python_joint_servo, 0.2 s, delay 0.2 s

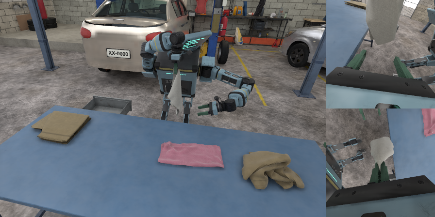R joints 162 -5 -89 48 -59 112 -30, 507 38 1145, 0 0 -100, 100 -1 0, 3. L joints 108 69 -83 101 153 -57 -86, 497 221 872, 0 -94 -34, -100 0 0, 79. Torso joints 290. Base. Camera 1710 193 1588, -84 -16 -51, -20 98 2
right.servo_j([2.822, -0.092, -1.555, 0.838, -1.027, 1.949, -0.520])
right.gripper.move(0.003)
left.servo_j([1.880, 1.208, -1.450, 1.766, 2.675, -1.002, -1.494])
left.gripper.move(0.079)
torso.move(0.290)
base.move(0.000, 0.000, 0.000)

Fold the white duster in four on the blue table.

right.gripper.move(0.005)
